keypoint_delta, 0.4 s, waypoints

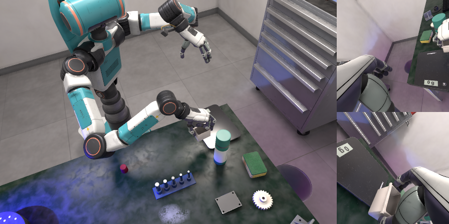R 67 796 570, 17 95 -25, 94 -9 33, 56, tips 15 10 123, 24 80 123, 7 81 123, -8 28 65, -17 31 57. L 56 629 832, 0 100 0, -91 0 41, 93, tips 15 10 122, 21 -103 119, 4 -105 123, -13 -106 119, -28 -102 98. Camera 1660, -7 76 65, 100 9 0

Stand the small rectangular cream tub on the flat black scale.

R561526570508499507482502491t499515497i500491499m500492499r500501498l501500501 L500500500
